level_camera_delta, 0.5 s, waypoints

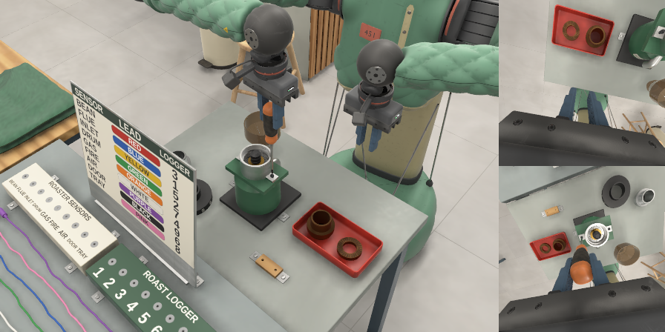R 9 682 782, 0 100 0, -67 0 74, 29. L 218 767 787, 0 100 0, -73 0 69, 22. Camera 989, -4 72 69, 100 5 0

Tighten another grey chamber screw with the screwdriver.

R501509498499569500495 L500500500
